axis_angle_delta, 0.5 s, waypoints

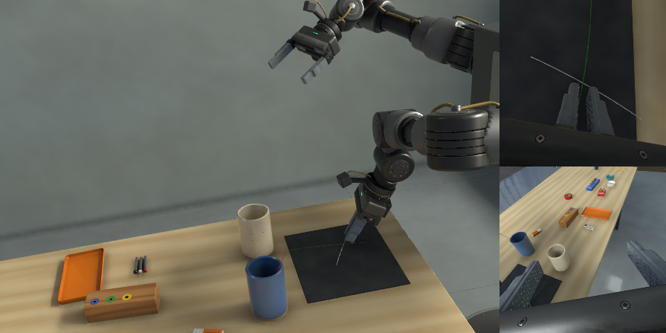R 521 -347 361, 87 21 -45, 30 -95 12, 110. L 506 -97 31, 43 -19 -88, -41 -91 0, 12. Camera 1015 904 812, -25 -85 -46, -93 34 -12

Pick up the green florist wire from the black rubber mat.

left position: 0.0 0.0 -1.7
